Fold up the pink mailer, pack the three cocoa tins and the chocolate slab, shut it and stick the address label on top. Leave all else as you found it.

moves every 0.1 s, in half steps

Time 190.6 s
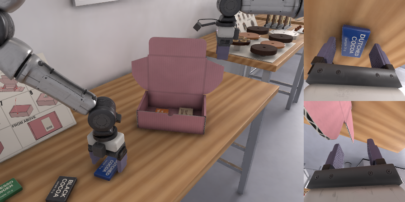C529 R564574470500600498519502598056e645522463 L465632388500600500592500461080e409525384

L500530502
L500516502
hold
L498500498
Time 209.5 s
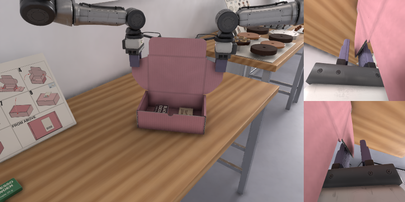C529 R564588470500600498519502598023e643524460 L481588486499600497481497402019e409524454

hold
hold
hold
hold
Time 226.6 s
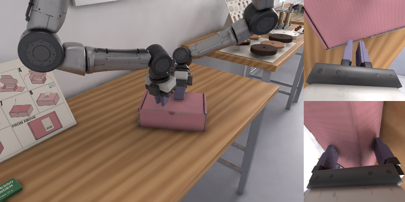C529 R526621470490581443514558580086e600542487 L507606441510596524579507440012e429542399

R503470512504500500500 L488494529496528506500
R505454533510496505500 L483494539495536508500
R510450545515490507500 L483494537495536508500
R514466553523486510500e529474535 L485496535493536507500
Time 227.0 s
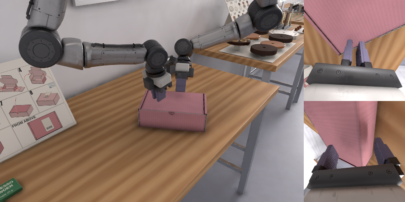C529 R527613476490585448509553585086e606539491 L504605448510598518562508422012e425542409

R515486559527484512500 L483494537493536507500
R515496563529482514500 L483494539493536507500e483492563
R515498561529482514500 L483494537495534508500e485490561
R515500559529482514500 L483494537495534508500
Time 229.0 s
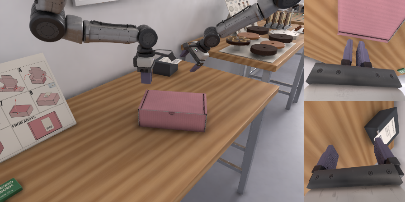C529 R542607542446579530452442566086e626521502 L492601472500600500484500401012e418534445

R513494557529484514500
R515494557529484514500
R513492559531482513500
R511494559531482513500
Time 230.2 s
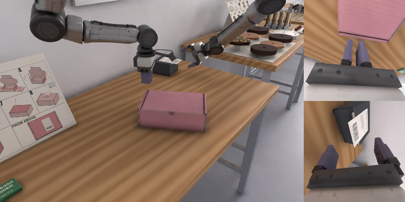C529 R543610568424550541456414524086e613527506 L492601472500600500484500401012e418534445

R488506505500498500460
R481510508500498500460
R475512512502498500500
R475516512500496500460
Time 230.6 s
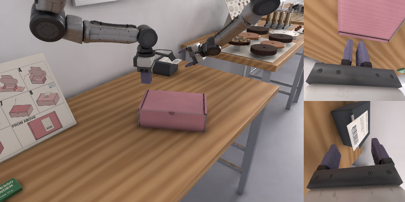C529 R540612570424550541456413523069e608528507 L492601472500600500484500401012e418534445

R475516510500496500461
R477512512500498500500
R481506508
R485500507
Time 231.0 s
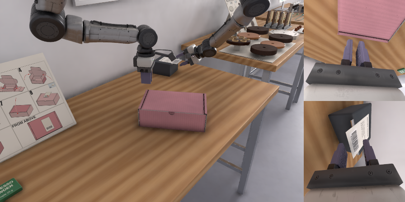C529 R535615572423550539455413522035e599530509 L492601472499600500484500401012e418534445

R487496507 L500500500
R487496507
hold
hold
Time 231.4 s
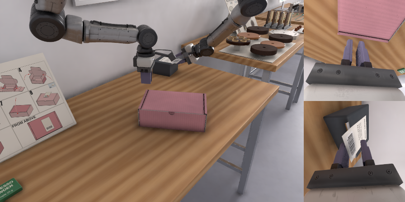C529 R532614573423550539455413522030e598529510 L492601472500600500484500401012e418534445

R502500500
R500500500500500500470
hold
hold
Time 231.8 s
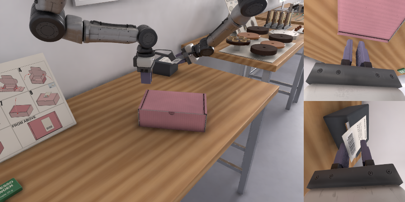C529 R532614573423550539455413522025e598529510 L492601472500600500484500401012e418534445

hold
hold
hold
hold
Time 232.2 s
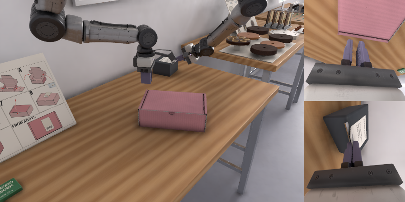C529 R532614573422550539456413523000e598529510 L492601472500600500484500401012e418534445

hold
hold
hold
hold
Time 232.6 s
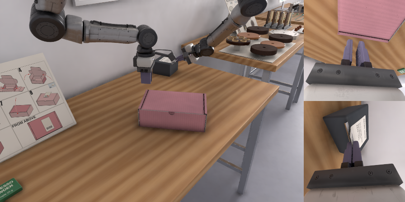C529 R532614573422550539456413523000e598529510 L492601472500600500484500401012e418534445

Re500506494
Re499510488
Re499512484
Re499512484
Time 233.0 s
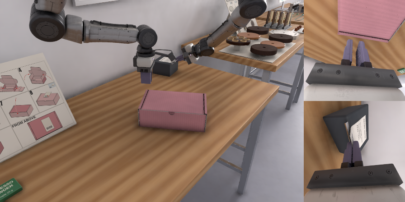C529 R532614574422550539456413523000e598531508 L492601472500600500484500401012e418534445

Re497512486
hold
hold
R502494498
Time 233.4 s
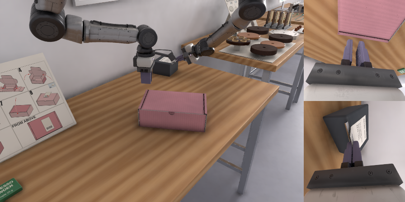C529 R532614574422550539456413522000e597532506 L492601472500600500484500401012e418534445

R506460497500498498500
R513424491
R520410480500506498500
R517418463498514500500
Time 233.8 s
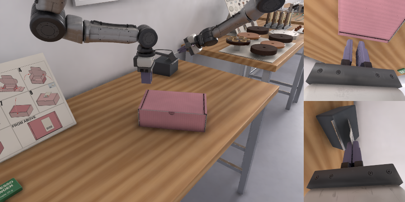C529 R535599570424551541455414524000e613525507 L492601472500600500484500401012e418534445

R507442442496524500500
R497462434496532500500
R492476427496536500500
R492482429498538498500e515540415
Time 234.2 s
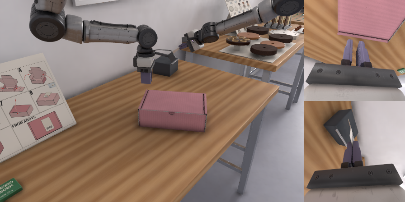C529 R535591556437553556461415536000e626526495 L492601472500600500484500401012e418534445

R492482431498538498500e503540416
R492482431496538500500
R494484429496538500500
R494484429496538498500
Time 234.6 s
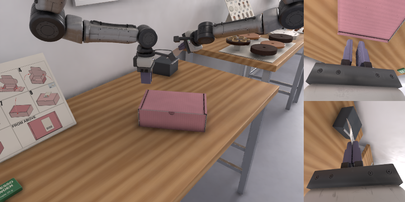C529 R534588543453555569470417547000e625535477 L492601472500600500484500401012e418534445

R494484429498538498500
R492484429498538500500
R492486427496538498500
R494486425496538498500
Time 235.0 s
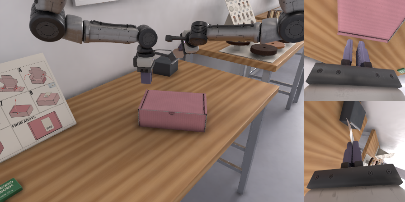C529 R533584525477558578485419556000e618542458 L492601472500600500484500401012e418534445

R493492417496536498500
R490498407498532498500e455514412
R488506403498524500500
R488514403498518500500
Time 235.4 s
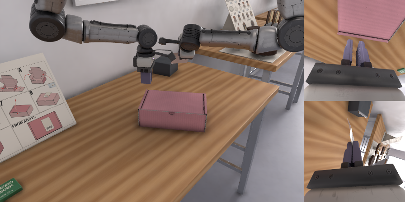C529 R531583508493560580496420560000e609545440 L492601472500600500484500401012e418534445

R488520403498514498500
R486522401500514498500
R486520403500512500500
R488520403498512500500e479488444
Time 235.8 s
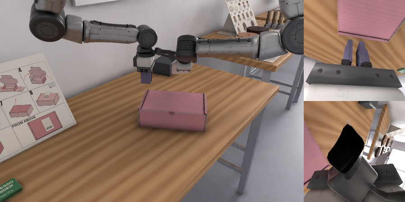C529 R528588484503560580503420560000e603543424 L492601472500600500484500401012e418534445

R488520403498512500500
R488522403498512500500
R486522403498512500500
R487520411498512498500
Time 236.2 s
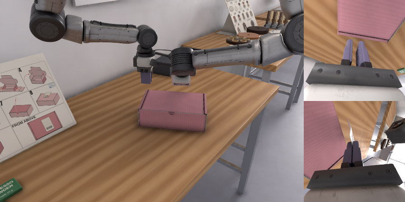C529 R526593463510561578508421561000e598539412 L492601472500600500484500401012e418534445

R492510445
R498504480500502500500
hold
hold
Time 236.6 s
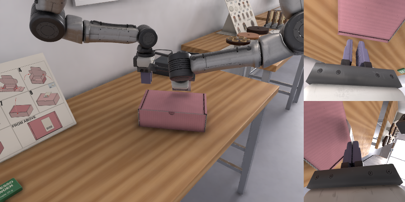C529 R525593458512561578509421561000e595538408 L492601472500600500484500401012e418534445

R497514490
R496530480
R496538476
R496538478 L504500500
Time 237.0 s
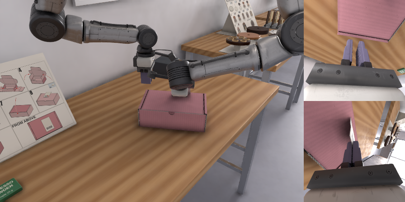C529 R525600454512561578509421561000e594538408 L492601472500600500484500401012e418534445

R496538482 L532504497
R495540484 L561508493
R499542484 L579508490
R499540486 L577508490
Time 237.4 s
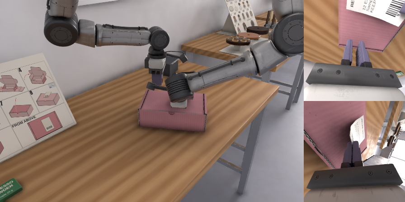C529 R524608451512561578509421560000e590540409 L505602471500600500484500401012e427539447

R499524492 L575508490
L575508490
L575514490500498498500
L569524492
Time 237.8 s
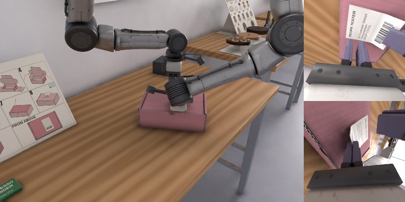C529 R524610450512561578509421561000e588540410 L519604469500600500484500401012e442543448

L547542494e552510504
R500500500 L524556498500500500500
L506546499
L502524498
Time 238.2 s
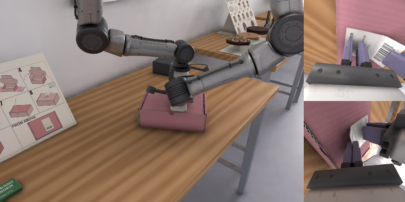C529 R524610450512561578509421561000e588540410 L526615468500600500484500401012e450545448

L500512500
L500512500
hold
hold
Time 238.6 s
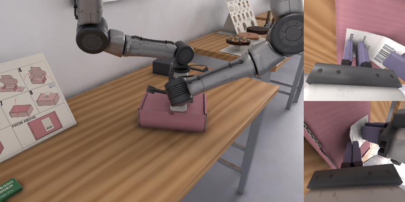C529 R524611450512561578509421561000e588540410 L526615468501600500484500401012e451545448

R500500500500500500515
hold
hold
hold
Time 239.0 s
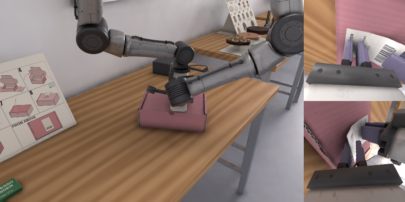C529 R524611450512561578510421561015e588540410 L526615468500600501484501401012e451545448

hold
hold
R500498498
R499490488
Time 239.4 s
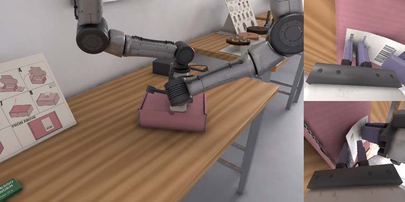C529 R524610450512561578509421561015e588540410 L526615468500600501484501401012e451545448

R498482478
R498478474
R498476470
R500466456
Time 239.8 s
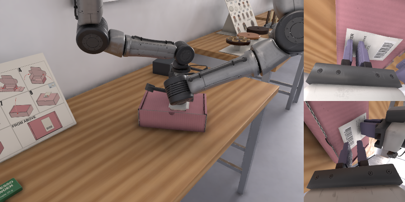C529 R523605443512561578510421561015e589538406 L526615468500600501484501401012e451545448

R503456444 L500508498
R515450439e525476468 L498494496
R527450442500500498540 L497482488
R533450445500500498540 L495486463
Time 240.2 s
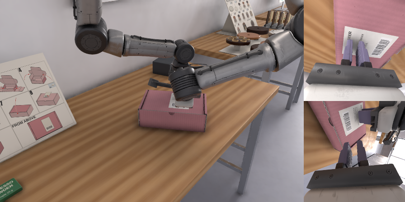C529 R527594431512562578509421561016e594533399 L526613466500600500485500401012e450546447

R530454448500500500540 L491500441
R519472465500500500540 L492510453
R507490489502500500540 L495514484
R500500504502500500540 L498516504
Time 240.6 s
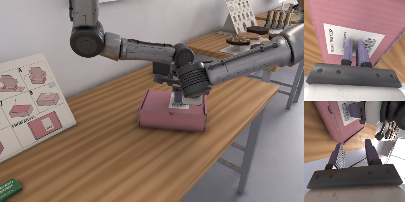C529 R530589425512562578509421561048e599528395 L525615459500600500485500401012e448547442

R500502502500500500540 L500514502
R500502498500500500537 L502510496
L502508496
L503494492
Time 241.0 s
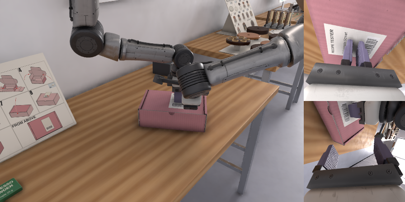C529 R530590425512561578509421561088e599528395 L524615459500600501485501401012e448547442

R502498500 L501480484
L495484461
R500500500 L489500443
L492512455
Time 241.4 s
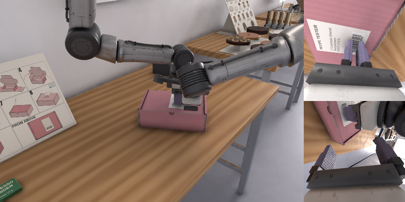C529 R530589425512561578509421561094e599528395 L523614450500600500484500401012e445547438

L497514482
L500514502
L500514502
L500510500
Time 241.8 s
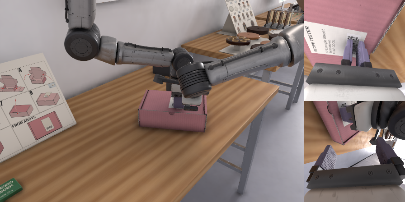C529 R530589425512561578509421561094e599528395 L523616449500600500484500401012e445547437

hold
hold
L500486500
L498460502498500500540
L485440513500500500540
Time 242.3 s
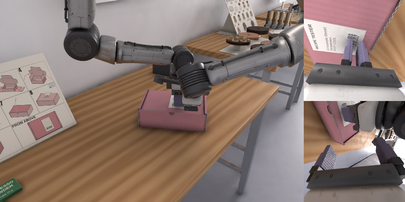C529 R530589425512561578509421561094e599528395 L523612449500600500484500401012e444547437

L470432524500500500540e462484523
L464430527500500500540
L461430529500500502540
L464432527500500502540
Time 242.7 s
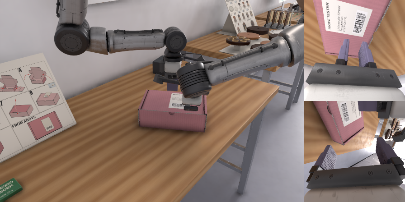C529 R530589425512561578509421561094e599528395 L516597455500600500484500401030e436544441

L463432529500500500540
L463430529500500500540
L464436527500500500540
L479460516500500500540
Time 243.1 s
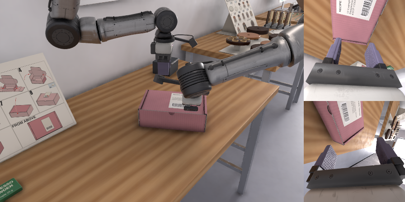C529 R530589425512561578509421561094e599528395 L508582461500600500485500401061e428540445

L491486507500500500533
hold
hold
hold
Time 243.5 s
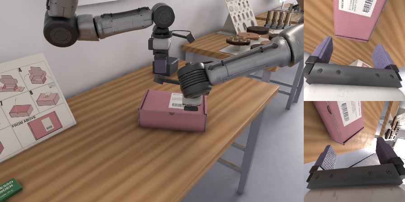C529 R530589425512561578509421561094e599528395 L507581462500600500485501401094e427539446

hold
hold
hold
hold
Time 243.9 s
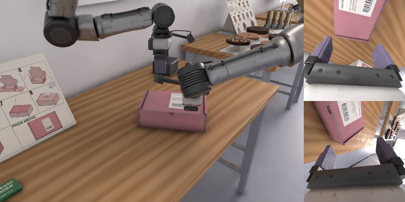C529 R530589425512561578509421561094e599528395 L507581461500600500485500401094e427539446

hold
hold
hold
hold
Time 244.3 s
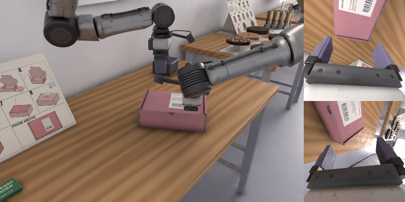C529 R530589425512561578509421561094e599528395 L507581461500600500485500401094e427539446

done
